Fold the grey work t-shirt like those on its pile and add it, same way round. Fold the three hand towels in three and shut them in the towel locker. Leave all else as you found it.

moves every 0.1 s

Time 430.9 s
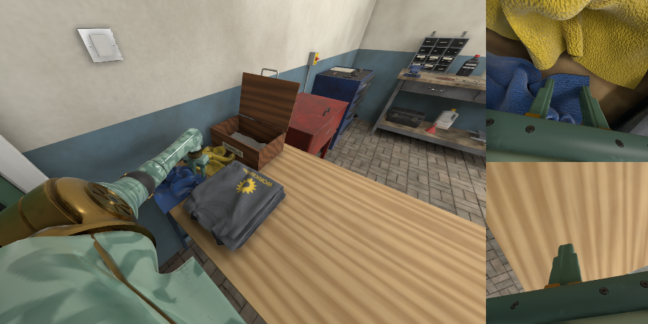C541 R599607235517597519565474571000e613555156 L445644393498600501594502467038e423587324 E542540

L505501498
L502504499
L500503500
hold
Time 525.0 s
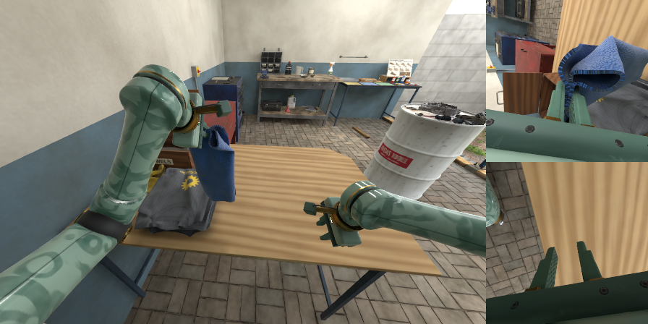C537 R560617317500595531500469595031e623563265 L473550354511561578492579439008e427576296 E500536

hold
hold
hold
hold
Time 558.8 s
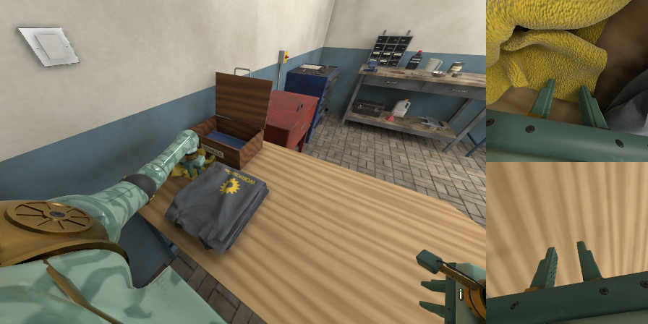C541 R600614267518595525553469579031e623561189 L441646392498600500596502471035e426586321 E534540

L500505500
hold
hold
hold
L498502500500500500494
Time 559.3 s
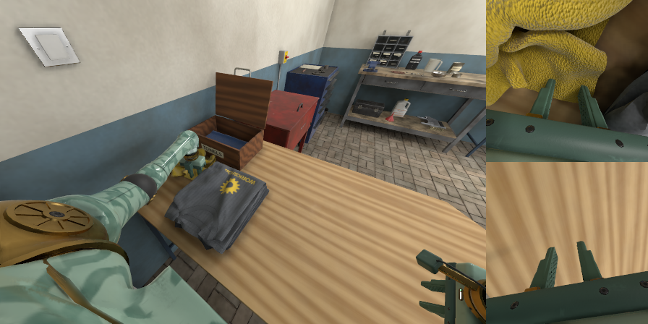C541 R600615267517595525553469579031e623561189 L441646392498600500596502471035e426586321 E534540

L497502500500500500490
L496503500500500500490
L495502500500500500492
L495502500
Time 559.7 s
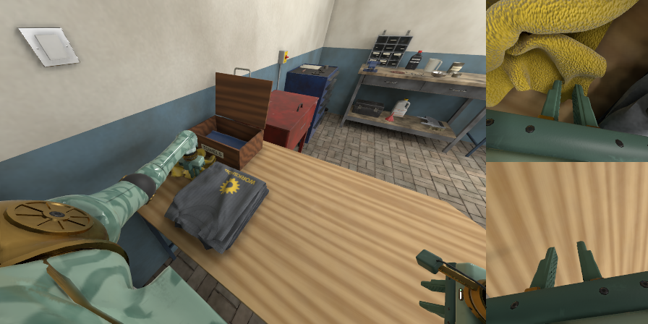C541 R600615267517595525553469579031e623561189 L440646392499600501596501471018e425586321 E534540

L495503501500500500494
L495502501
L496502500500500501496
L496502500
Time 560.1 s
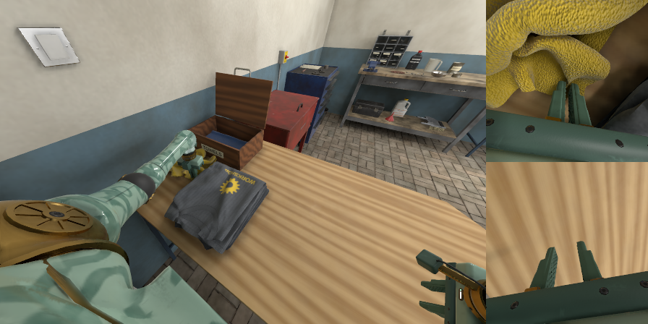C541 R600614267517595525553469579031e623561189 L438646393498600501596502471007e425585321 E534540

L496502500
hold
hold
L498503499500500500495
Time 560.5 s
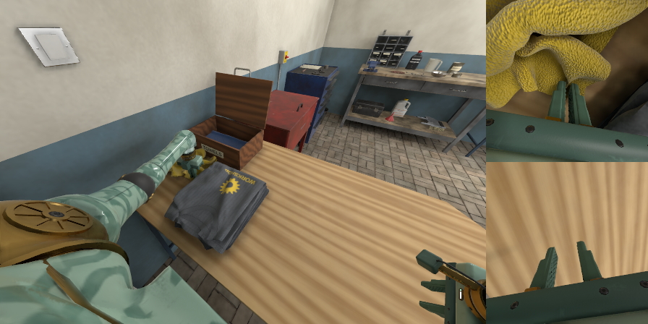C541 R600614267517595525553469579031e623561189 L438646393498600501596502471003e425585321 E534540

hold
L499502499
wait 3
L499491500
L498479501500501501500
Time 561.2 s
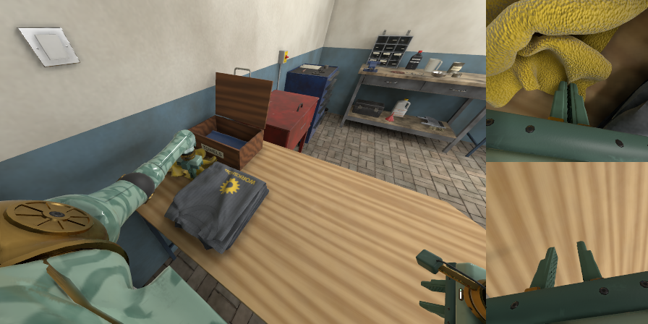C541 R600614267517595525553469579031e623561189 L438645393498600501596502471003e424585321 E534540

L496473503503505505500
L495473504506508509500
L495474505507510511500
L495475506507511511500
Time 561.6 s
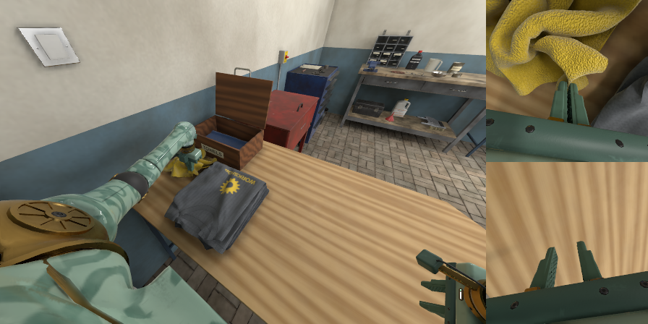C541 R600614267518595525553469579031e623561189 L436634395488599509591514462003e420584321 E534540

L495475506507511510500
L495475506508510510500
L494474506508510511500
L494473506508511511500
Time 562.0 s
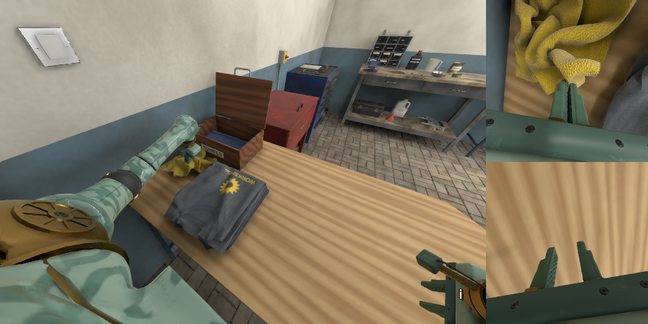C541 R600614267518595525553469579031e623561189 L434623397475594523581533451003e416582320 E534540

L495471507508511511500
L496469507508510511500
L497467506507508508500
L496465506507507505500
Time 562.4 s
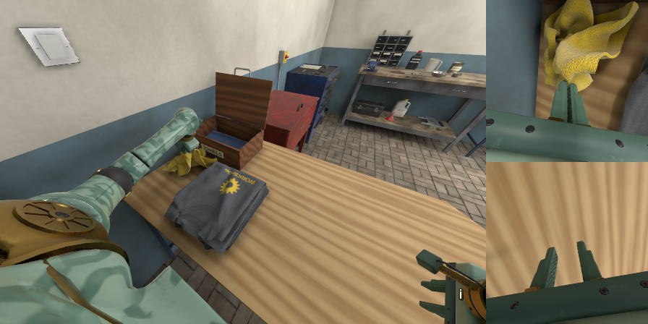C541 R600614267517595525553469579031e623561189 L432610400467586538567550445003e412578320 E534540

L496463506507506504500
L496460507506506504500
L497457507506506504500
L498456506507506504500
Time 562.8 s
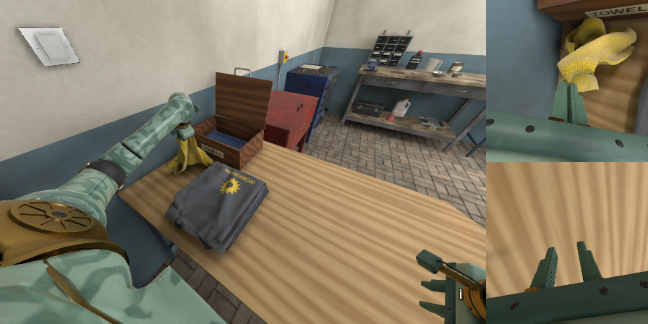C541 R600614267518595525553469579031e623561189 L430593403466580549559559445003e409573321 E534540

L497456505507506504500
L497455505507506504500
L498455505507505504500
L499455503507505504500
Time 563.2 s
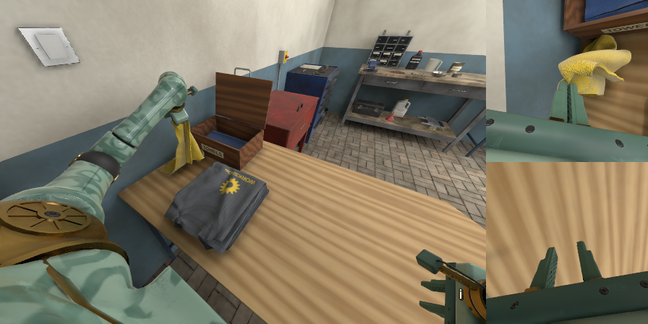C541 R600614267518595525553469579031e623561189 L429574406466573560551567446003e408567323 E534540

L500456502506505505500
L500456501506505505500
L500454500506505504500
L499453500505505504500
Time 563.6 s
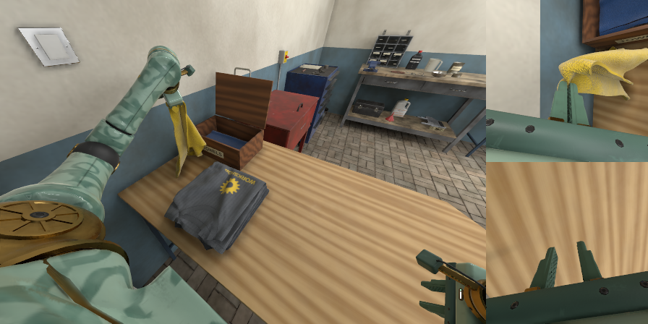C541 R600614267518595525553469579031e623561189 L430554406467565568542575449003e409562325 E534540

L499454499505505505500
L500454499505505505500
L500455499506505504500
L500456500506505504500
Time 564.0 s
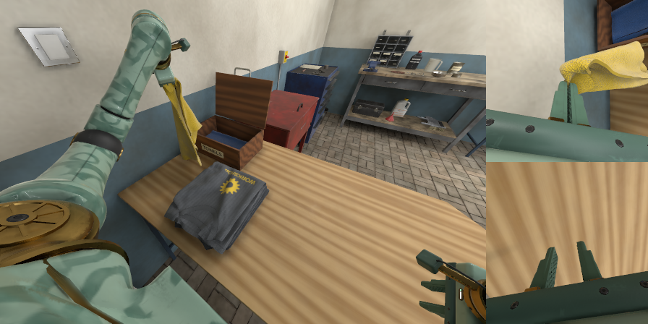C541 R600614267518595525553469579031e623561189 L429535406468558575534581451003e412555329 E534540

L500457500506505505500
L501459499506505505500
L505461499506508505500
L509461499507512505500
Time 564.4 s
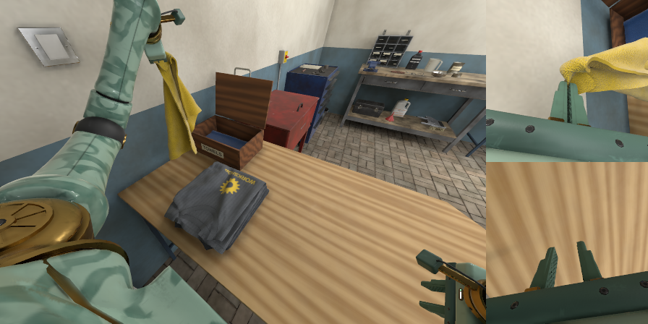C541 R600614267518595525553469579031e623561189 L430517406471550582524586455003e415549331 E534540

L514463498508514505500
L519465496509514505500
L523466495508514505500
L523469495507513505500
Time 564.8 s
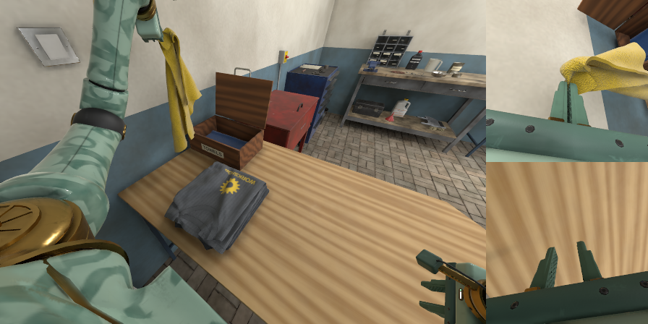C541 R600614267518595525553469579031e623561189 L438502405486539591508592462003e418544333 E534540

L514481497505508503500
L505493499
hold
hold
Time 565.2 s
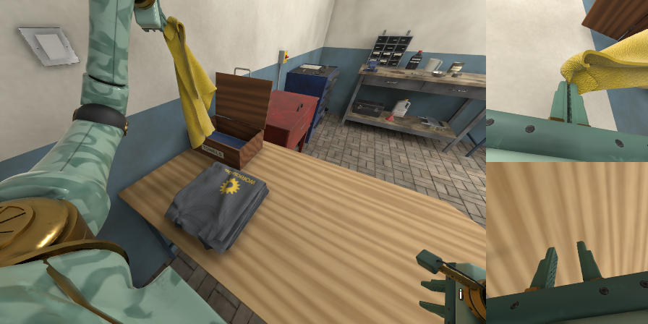C541 R600614267518595525553469579031e623561189 L442497404491534593503594466003e419542333 E534540

L500499499
hold
hold
hold
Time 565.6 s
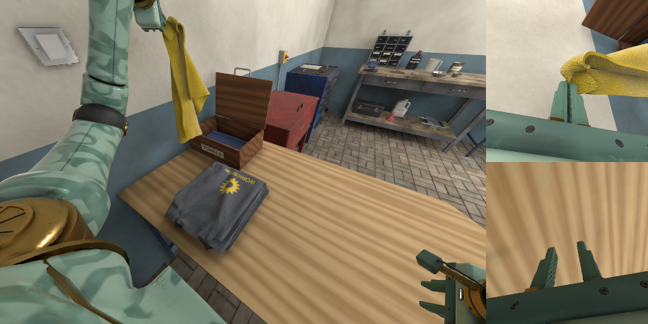C541 R600614267518595525553469579031e623561189 L442497404491534593503594466003e419542333 E534540

hold
hold
hold
hold
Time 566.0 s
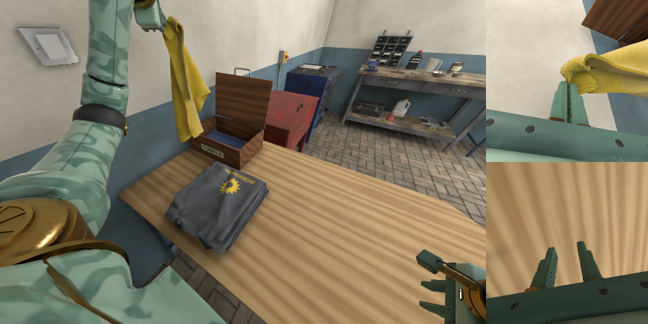C541 R600614267518595525553469579031e623561189 L442497404491534593504594466003e419542333 E534540

hold
hold
hold
hold
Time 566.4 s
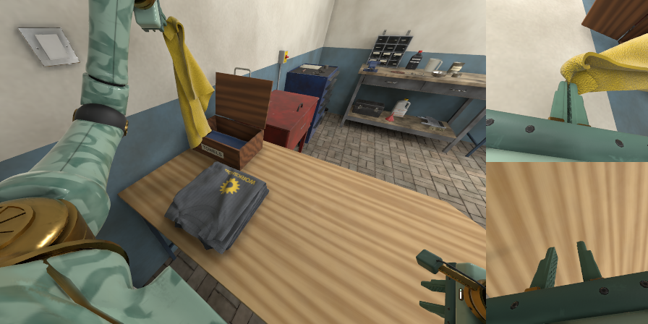C541 R600614267518595525553469579031e623561189 L442497404491535593504594466003e419542333 E534540

hold
hold
hold
hold
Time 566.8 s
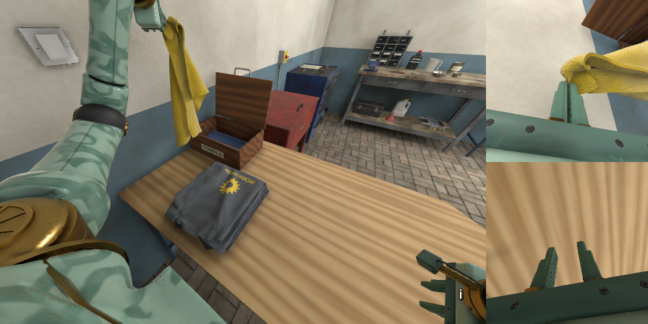C541 R600614267518595525553469579031e623561189 L442497404491535593504594466003e419542333 E534540

hold
hold
hold
hold
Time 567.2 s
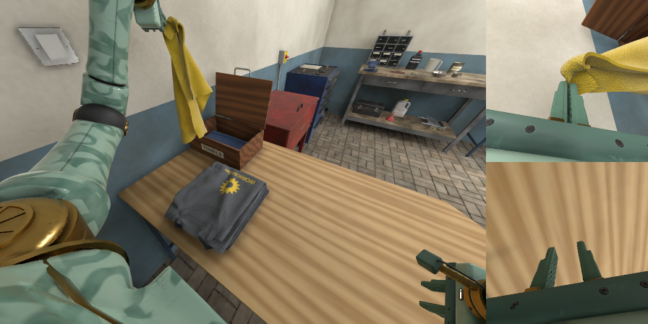C541 R600614267518595525553469579031e623561189 L442497404491535593504594466003e419542333 E534540

hold
hold
hold
hold
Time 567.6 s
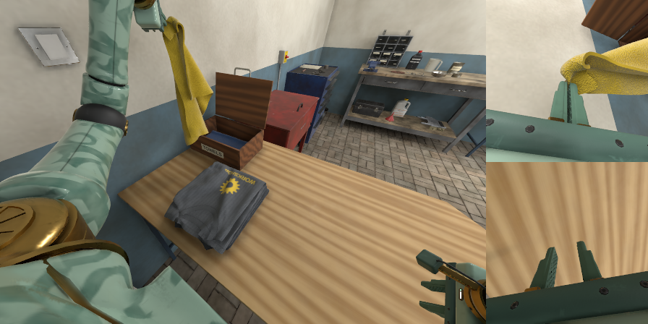C541 R600614267518595525553469579031e623561189 L442497404491535593504594466003e419542333 E534540

hold
hold
hold
hold
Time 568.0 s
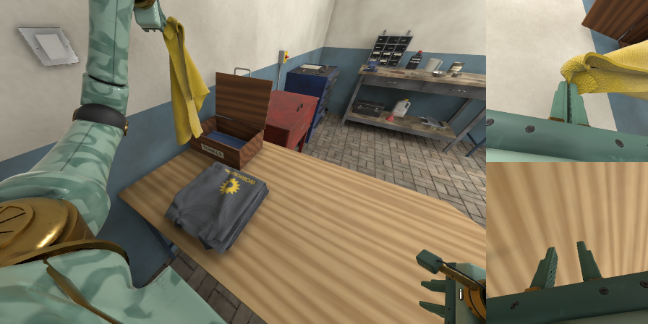C541 R600614267518595525553469579031e623561189 L442497404491535593504594466003e419542333 E534540

hold
hold
hold
hold
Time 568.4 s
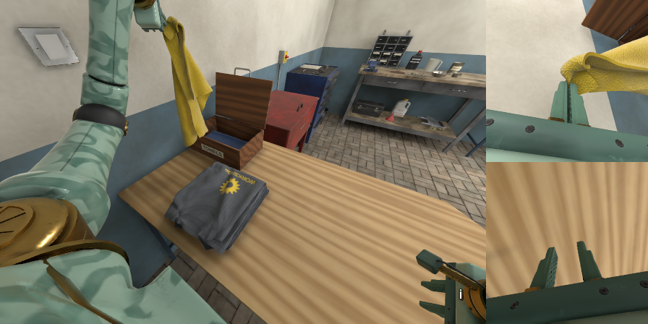C541 R600614267518595525553469579031e623561189 L442497404491535593504594466003e419542333 E534540

hold
hold
hold
hold
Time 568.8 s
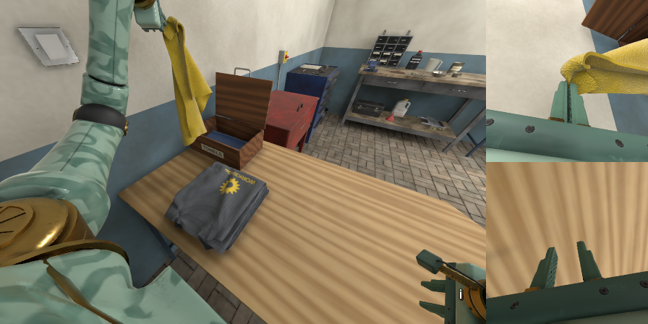C541 R600614267518595525553469579031e623561189 L442497404491535593504594466003e419542333 E534540

hold
hold
hold
hold
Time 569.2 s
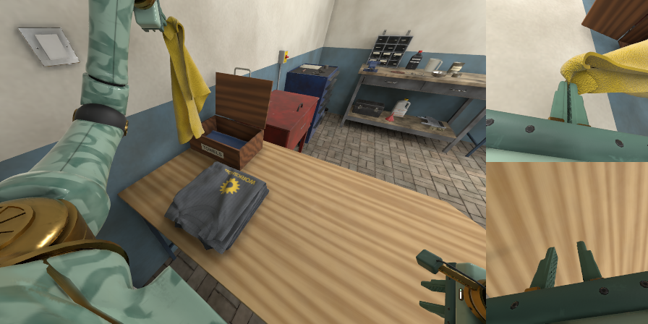C541 R600614267518595525553469579031e623561189 L442497404491535593504594466003e419542333 E534540

hold
hold
hold
hold
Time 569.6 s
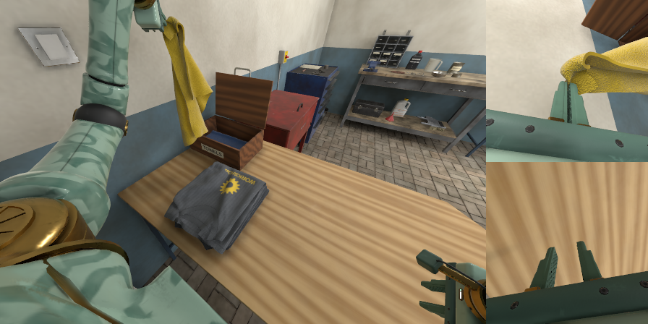C541 R600614267518595525553469579031e623561189 L442497404491535593504594466003e419542333 E534540

hold
hold
hold
hold
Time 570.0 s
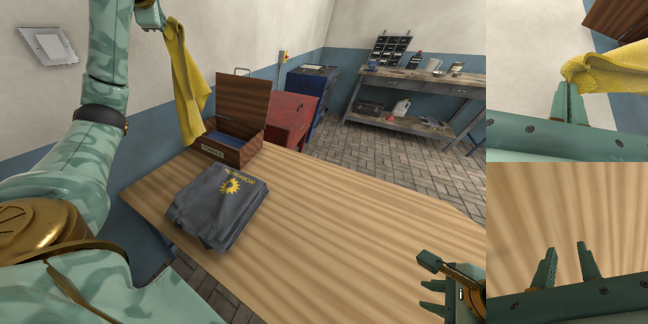C541 R600614267518595525553469579031e623561189 L442497404491535593504594466003e419542333 E534540

hold
hold
hold
hold
